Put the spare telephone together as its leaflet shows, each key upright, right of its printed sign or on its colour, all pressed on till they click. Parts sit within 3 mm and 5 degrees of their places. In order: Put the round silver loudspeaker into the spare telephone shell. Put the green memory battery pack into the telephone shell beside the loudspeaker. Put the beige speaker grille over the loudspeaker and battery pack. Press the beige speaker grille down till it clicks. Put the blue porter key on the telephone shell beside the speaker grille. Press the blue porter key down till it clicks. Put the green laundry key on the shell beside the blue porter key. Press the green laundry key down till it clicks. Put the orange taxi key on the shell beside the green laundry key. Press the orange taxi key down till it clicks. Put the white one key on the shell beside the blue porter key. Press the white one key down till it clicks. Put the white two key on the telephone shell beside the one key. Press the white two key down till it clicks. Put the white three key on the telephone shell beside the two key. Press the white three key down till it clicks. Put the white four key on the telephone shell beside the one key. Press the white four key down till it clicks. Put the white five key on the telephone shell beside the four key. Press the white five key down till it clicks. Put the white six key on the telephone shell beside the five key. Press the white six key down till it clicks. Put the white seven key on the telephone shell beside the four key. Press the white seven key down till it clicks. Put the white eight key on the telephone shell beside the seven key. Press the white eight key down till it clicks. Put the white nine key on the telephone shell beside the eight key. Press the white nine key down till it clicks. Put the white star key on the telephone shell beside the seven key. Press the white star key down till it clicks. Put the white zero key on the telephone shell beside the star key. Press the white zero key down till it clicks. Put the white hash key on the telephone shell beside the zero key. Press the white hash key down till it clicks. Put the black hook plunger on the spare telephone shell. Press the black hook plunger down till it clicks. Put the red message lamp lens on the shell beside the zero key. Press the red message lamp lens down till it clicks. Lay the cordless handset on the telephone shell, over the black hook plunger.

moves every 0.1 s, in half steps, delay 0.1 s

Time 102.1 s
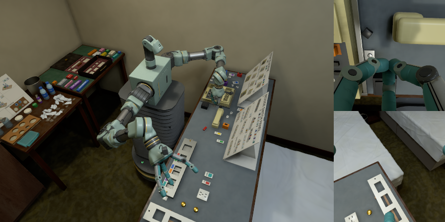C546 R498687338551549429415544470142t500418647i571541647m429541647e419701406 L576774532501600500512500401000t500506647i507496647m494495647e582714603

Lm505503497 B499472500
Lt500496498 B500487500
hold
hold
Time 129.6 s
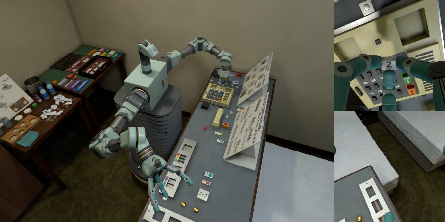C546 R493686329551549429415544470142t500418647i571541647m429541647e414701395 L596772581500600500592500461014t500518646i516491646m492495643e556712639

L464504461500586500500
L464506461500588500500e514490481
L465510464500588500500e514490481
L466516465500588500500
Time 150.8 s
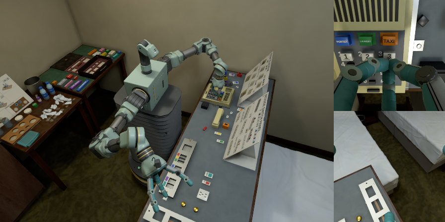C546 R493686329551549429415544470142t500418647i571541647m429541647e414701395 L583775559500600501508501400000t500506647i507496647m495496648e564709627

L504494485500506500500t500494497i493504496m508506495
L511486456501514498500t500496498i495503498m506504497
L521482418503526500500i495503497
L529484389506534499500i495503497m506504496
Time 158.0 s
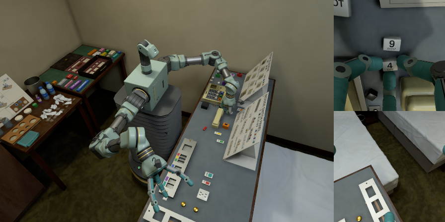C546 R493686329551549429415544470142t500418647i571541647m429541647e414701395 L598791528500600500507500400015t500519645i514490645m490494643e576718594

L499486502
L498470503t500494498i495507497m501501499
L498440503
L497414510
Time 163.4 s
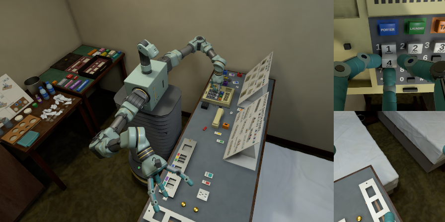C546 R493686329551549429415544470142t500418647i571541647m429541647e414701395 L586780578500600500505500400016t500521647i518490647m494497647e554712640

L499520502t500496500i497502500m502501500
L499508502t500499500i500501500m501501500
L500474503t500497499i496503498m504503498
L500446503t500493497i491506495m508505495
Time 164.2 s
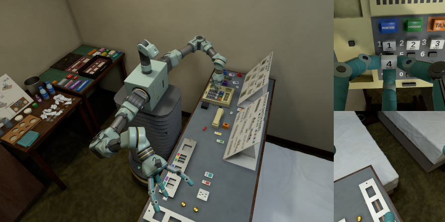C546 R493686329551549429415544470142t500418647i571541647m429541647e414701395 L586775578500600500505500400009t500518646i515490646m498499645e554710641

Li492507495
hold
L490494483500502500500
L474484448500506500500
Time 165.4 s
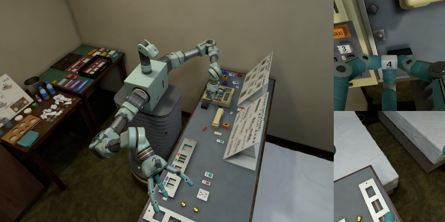C546 R493686329551549429415544470142t500418647i571541647m429541647e414701395 L567773539500600501489501401010t500518646i516491646m498499645e573707605

L449562399
L467584440499508502500
L485584476
L495566496
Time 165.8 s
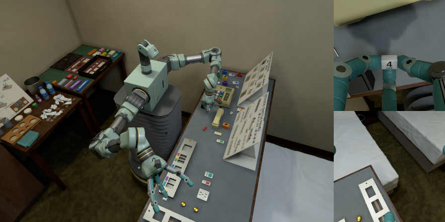C546 R493686328551549429415544470142t500418647i571541647m429541647e414701395 L560783523500600501483501402010t500518646i516491646m498499645e577715590

L498542503498500499500i492507496m506502497
L499524504
L499512502
hold
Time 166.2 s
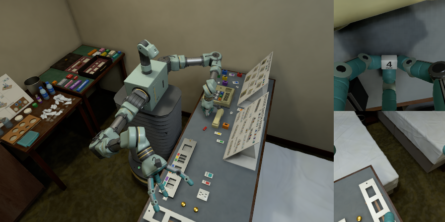C546 R493686329551549429415544470142t500418647i571541647m429541647e414701395 L559791523500600500482500402010t500518646i516491646m498498645e577718589

hold
hold
Lt500495498i494506497m504502498
Lt500498499i498502499m501501499
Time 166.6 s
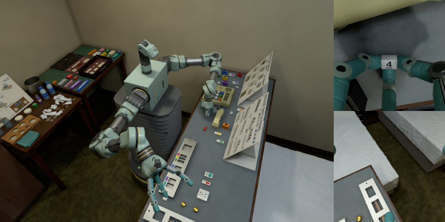C546 R493686329551549429415544470142t500418647i571541647m429541647e414701395 L559791522500600500482500402010t500518646i516491646m498498646e577719589

Lt500501500i501500500m499500500
Lt500502500i502499500m498499500
Lt500503500i503498500m497498500
Lt500504500i504498500m497498500
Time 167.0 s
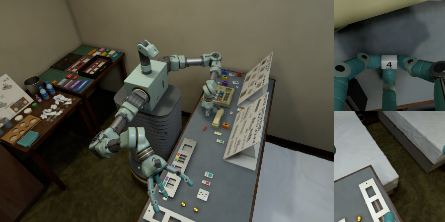C546 R493686329551549429415544470142t500418647i571541647m429541647e414701395 L559791522500600500482500402014t500520646i518490646m496497646e577719589

Lt500509500i508495500m486492500
Lt500510500m484491500
Lt500509501i507496501m486492501
Lt500504501
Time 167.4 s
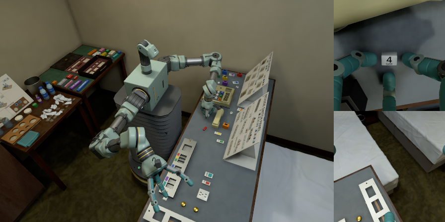C546 R493686329551549429415544470142t500418647i571541647m429541647e414701395 L559791522500600500482500402037t500530646i525486646m482489646e577719589

Lt500497501i498501501
Lt500495500i497502500
Lt500497500i499501500
Lt500496498i495503498m504503498
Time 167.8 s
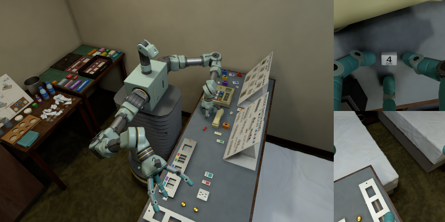C546 R493686329551549429415544470142t500418647i571541647m429541647e414701395 L559791522500600500482500402037t500527647i524486647m479487647e577718589

Lt500494497i491506496m509505496
Lt500493497i490506496m510506496
L499496502m506504498
L499488502t500503502i505497503m493496503
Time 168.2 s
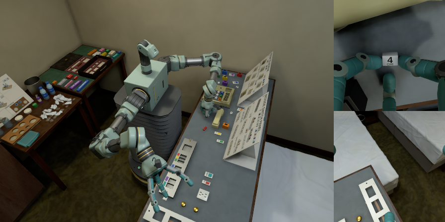C546 R493686329551549429415544470142t500418647i571541647m429541647e414701395 L559791522500600500482500402020t500521644i516491643m487492643e577719589

L500478503t500503501i503499502m496498502
L500462503t500501501i501500501
L500452503t500502501i503498501m495497501
L498460503
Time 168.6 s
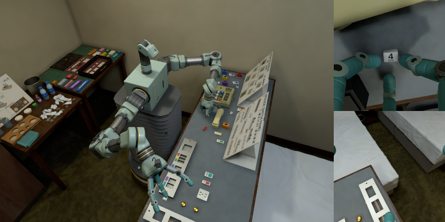C546 R493686329551549429415544470142t500418647i571541647m429541647e414701395 L560787522500600500482500402027t500523646i519489645m482490645e577716590

L498476503
hold
hold
hold
L504496498
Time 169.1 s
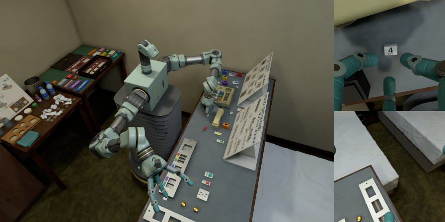C546 R493686329551549429415544470142t500418647i571541647m429541647e414701395 L559784523500600500482500402034t500525646i522487646m478487646e577714590

L508496496t500497499i496502499m504502499
Lt500499500i499501500m501501500
Lt500498499i497502499m503502499
L502498501t500502501i501499501m499499501
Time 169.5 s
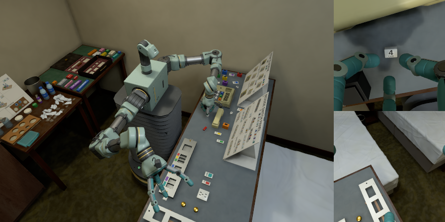C546 R493686329551549429415544470142t500418647i571541647m429541647e414701395 L561784522500600500482500402030t500523646i520489646m480489646e577714589

Lt500498499i497502499m503501499
Lt500495498i493504497m507504497
Lt500500501i501500501m499500501
L497508500498498499500
L496524499498492499500i505497502
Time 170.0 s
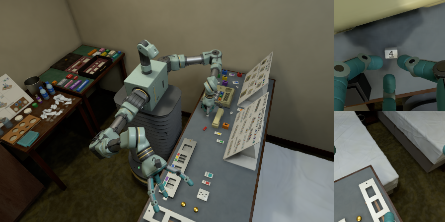C546 R493686329551549429415544470142t500418647i571541647m429541647e414701395 L561784522500600500482500402025t500522646i517490645m483490645e577714589

L496536499500490500500
L497538500
L497530500500496500500
L499518502
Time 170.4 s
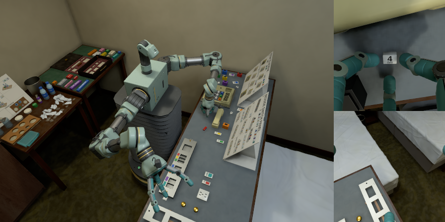C546 R493686329551549429415544470142t500418647i571541647m429541647e414701395 L560788521500600500486500401031t500524647i521488647m480489647e577717588

L499510502
hold
hold
Lt500495500i496502500m504502500
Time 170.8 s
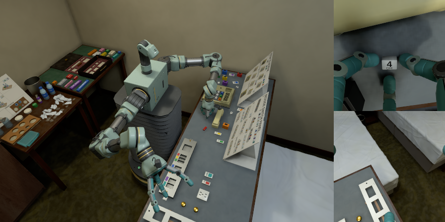C546 R493686329551549429415544470142t500418647i571541647m429541647e414701395 L560791521500600500487500401031t500524647i521488647m480488647e577719588

Lt500487500i490506500m511506500
Li490506500
Lt500498499i498501499m503501499
Lt500497496i495505495m502501496
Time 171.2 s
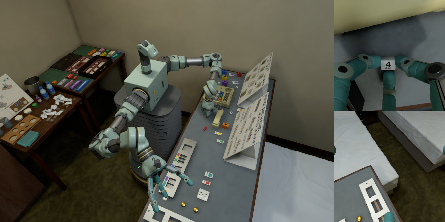C546 R493686329551549429415544470142t500418647i571541647m429541647e414701395 L560791521500600500487500401017t500517648i516489648m488493647e577719588

Lt500494495i491507493m504503495
Li492507495
Lt500492497m504503498
Li494508497
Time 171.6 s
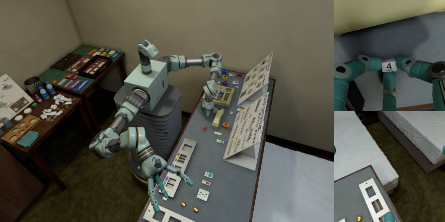C546 R493686329551549429415544470142t500418647i571541647m429541647e414701395 L560791521500600500487500401014t500517646i514489645m491495643e577719588

hold
hold
L498488503i494509496m502501499
L498472503
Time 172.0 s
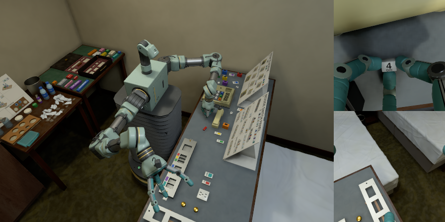C546 R493686329551549429415544470142t500418647i571541647m429541647e414701395 L560791521500600500487500401014t500517646i514489646m491495643e577719588

L499440502
L501416508i494510496
L514408538500496500500
L529416572500490500500
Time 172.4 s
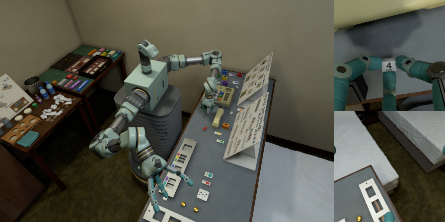C546 R493686329551549429415544470142t500418647i571541647m429541647e414701395 L560782522500600500487500401014t500517646i515490646m491495643e577714589

L543442605500486500500
L549466625499486502500
L553484635500486500500
L554492638500486500500
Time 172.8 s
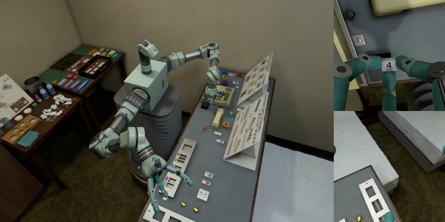C546 R493686329551549429415544470142t500418647i571541647m429541647e414701395 L567773538500600499494499400014t500517646i515490646m492495643e573707605

L555498637500486500500
L555500637500486500500i494510496
L554506634502488501500
L552514630503488500500
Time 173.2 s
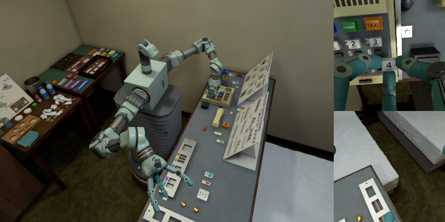C546 R493686329551549429415544470142t500418647i571541647m429541647e414701395 L578773563500600499503499400014t500517646i516490646m492495643e561708632

L543530610503488500500
L532540584501490498500
L520534550
L509520524
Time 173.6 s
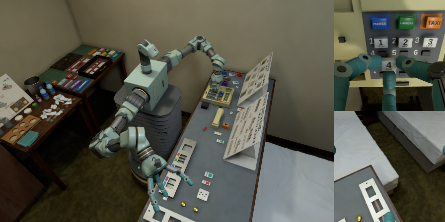C546 R493686329551549429415544470142t500418647i571541647m429541647e414701395 L584778578500600500508500400014t500517646i516491646m492495643e553712641

L501506508500498500500
hold
hold
hold
hold
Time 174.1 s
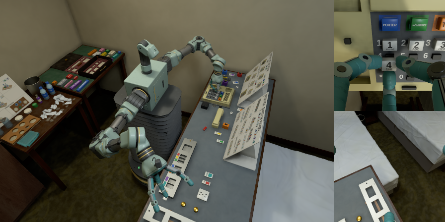C546 R493686329551549429415544470142t500418647i571541647m429541647e414701395 L584779579500600500509500400014t500517646i516491646m492495643e553712642

L500506500500502500500
L500512497
L500516497
L498514499
L499514502
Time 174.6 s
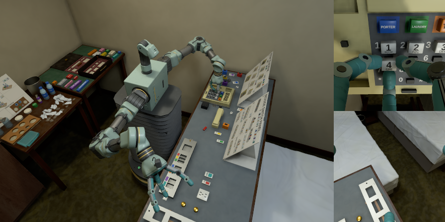C546 R493686329551549429415544470142t500418647i571541647m429541647e414701395 L584782578500600500508500400014t500517646i516491646m492495643e554713641

L499510502
L499508502
L499504502m500501500
hold
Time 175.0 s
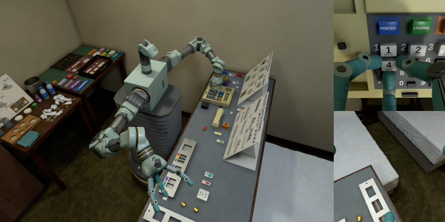C546 R493686329551549429415544470142t500418647i571541647m429541647e414701395 L584783578500600500509500400014t500517646i516490646m492495643e554714641

hold
Lt500495498i495507497
L499498502t500498499i498503499m501500500
Lt500501500i501500500m499500500
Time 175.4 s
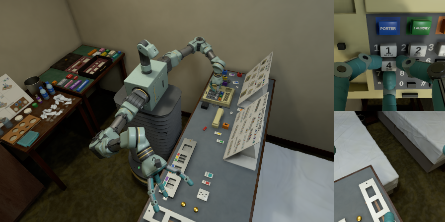C546 R493686329551549429415544470142t500418647i571541647m429541647e414701395 L584783578500600500508500400014t500518647i516490646m491495643e554714641

Lt500502500i502499500m498499500
Lt500503500i503499500m497498500
Lt500503500m497498500
hold
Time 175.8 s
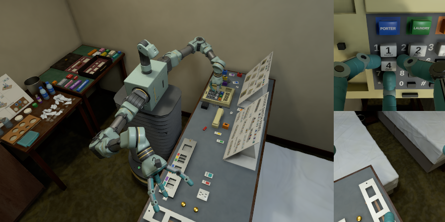C546 R493686329551549429415544470142t500418647i571541647m429541647e414701395 L584783578500600500508500400020t500521647i518489647m489494643e554714641

Lm498499501
L499496502m498499501
L499482502m498499501
L499470502m497499501
L499470502m497498501
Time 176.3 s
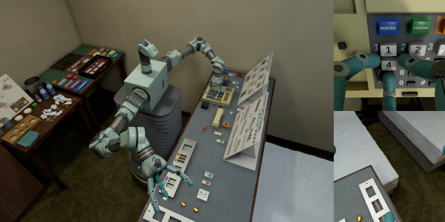C546 R494686329551549429415544470142t500418647i571541647m429541647e414701395 L584782578500600500508500400023t500522647i519489647m487492644e554713641

Lm496498502
Lm496497502
Lm496498502
hold
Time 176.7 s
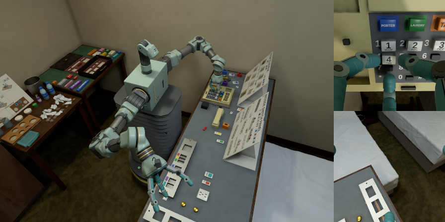C546 R493686329551549429415544470142t500418647i571541647m429541647e414701395 L584779578500600500508500400027t500522647i519489647m482490646e553712641

hold
L500498500t500495500i496503500m503502501
L502498501
L504498501t500495500i496503500m504502500
L504496501t500495500i495503500m505503500
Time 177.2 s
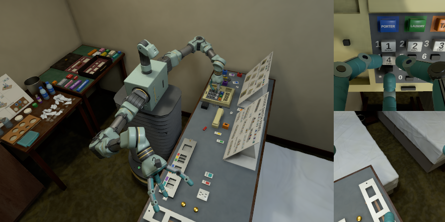C546 R493686329551549429415544470142t500418647i571541647m429541647e414701395 L585779578500600500508500400019t500517647i516491647m484491647e554712641

L506498499t500495500i495502500m505503500
Lt500495500i495503500m505503500
L503504500t500495500i495503500m505503500
L500510500t500495500i495503500m505503500
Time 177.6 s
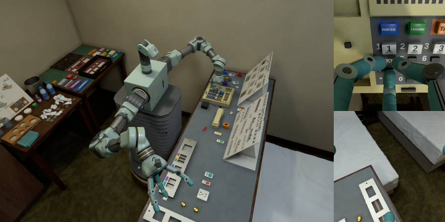C546 R493686329551549429415544470142t500418647i571541647m429541647e414701395 L586779578500600500508500400007t500511647i510494647m490494647e554712641

L499518502t500495500i495503500m505503500
L499522502t500495500i495503500m505503500
L499522502t500496498i495503497m505503497
L500518503500502500500t500492496i490506494m510506494
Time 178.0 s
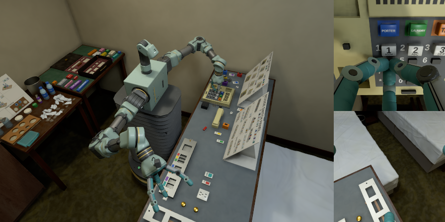C546 R493686329551549429415544470142t500418647i571541647m429541647e414701395 L586780578500600500509500400000t500507648i507496648m493496648e554713640

L500490503t500490495i487507493m513508493
L500460503t500491496
L500454503
L496462502i489507493
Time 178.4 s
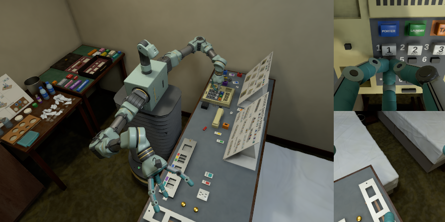C546 R494686329551549429415544470142t500418647i571541647m429541647e414701395 L586778578500600500508500400000t500506647i506496647m494496647e554712640

hold
hold
hold
hold
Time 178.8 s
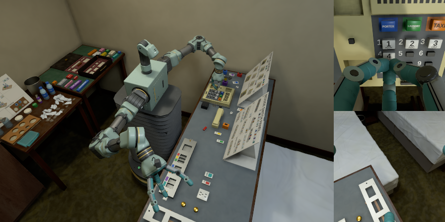C546 R493686329551549429415544470142t500418647i571541647m429541647e414701395 L586775578500600500508500400000t500507647i506497647m494496648e554711641

L504492518501470498500t500493497i492505495m508505495e494492505
L506486535500442497500t500495498i494503497m506504497
L510484550501420496500t500496498m506503497
L512486557501412496500t500495497
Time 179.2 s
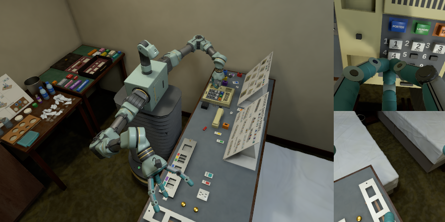C546 R494686329551549429415544470142t500418647i571541647m429541647e414701395 L587774581501600500526500403000t500507648i506496648m494496648e553710642

L513490560501410496500
L514494561501410496500m506503496
L513496562499410494500
L513498562499410494500
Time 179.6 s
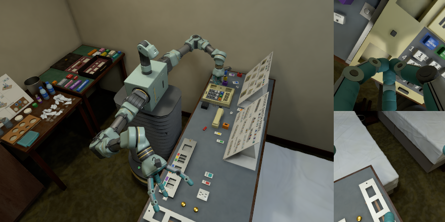C546 R493686329551549429415544470142t500418647i571541647m429541647e415701395 L589772590503600501570499428000t500507647i506496648m494496648e548712647

L513498562499410494500t500496498i494503497
L511498561499410494500
L514498561498410493500
L513498562498410493500
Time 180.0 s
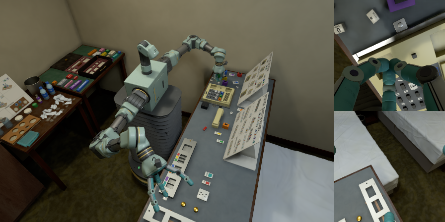C546 R493686329551549429415544470142t500418647i571541647m429541647e415701395 L592772602505600503597495478000t500507647i506496648m494496647e541714652

L513498562498410493500
L511498561498410493500m506503497
L513498560496410492500e476500515
L514498561496410492500
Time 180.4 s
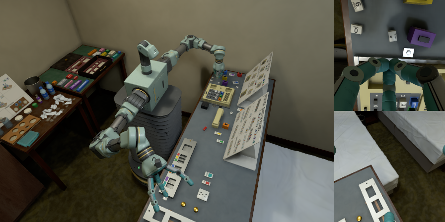C546 R494686329551549429415544470142t500418647i571541647m429541647e415701395 L594772612507600504595492529000t500507647i506496648m494496647e537716656

L514498561494410491500
L511498561493410492500i495502497
L511498561493412492500
L513498562494412491500
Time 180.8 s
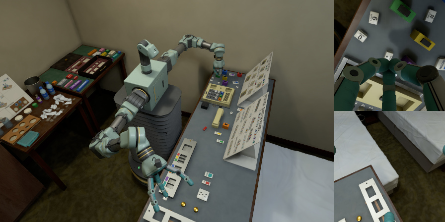C546 R493686329551549429415544470142t500418647i571541647m429541647e414701395 L596772620509599505573490568000t500507647i506496648m494496647e534716658

L514498561494412491500
L514498561493410490500
L513498560493410490500
L513498560490410490500
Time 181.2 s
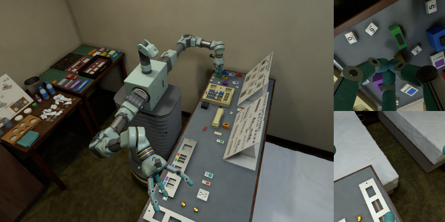C546 R494686329551549429415544470142t500418647i571541647m429541647e414701395 L599772631512599506524491597000t500507647i507496647m494496647e530716660

L511498561490410490500
L511498561490410490500
L511498561491412488500
L513500560491412488500
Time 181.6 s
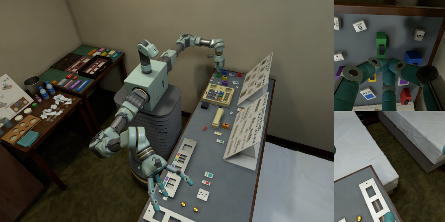C546 R494686329551549429415544470142t500418647i571541647m429541647e414701395 L601773640513599507479496598000t500507647i507496647m494496647e528717661

L514502561491412488500
L513506560488410489500
L513508560488410489500
L511512558487412488500
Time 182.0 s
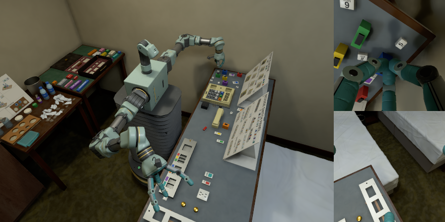C546 R494686329551549429415544470142t500418647i571541647m429541647e414701395 L604774651516598509430505571000t500507647i507496647m494496647e526717662

L510522550487412488500
L506528542487416488500m506503497
L502524527492440491500
L502512514496466495500
